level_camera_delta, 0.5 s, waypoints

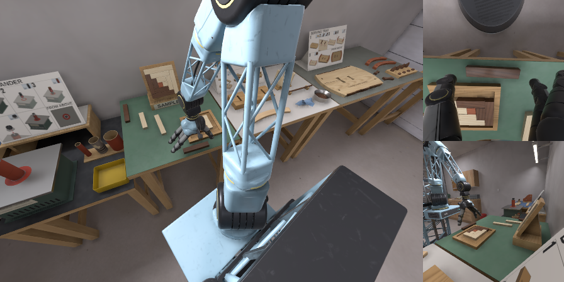R -87 677 525, -1 100 0, -93 -1 -36, 152, tips 0 -93 176, 30 124 157, 0 91 178, -30 125 157. Base. Camera 748, 0 79 61, 100 0 0

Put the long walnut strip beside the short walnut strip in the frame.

R499544500500500500500t500499500i500500500m500499500r500499501 B500500500
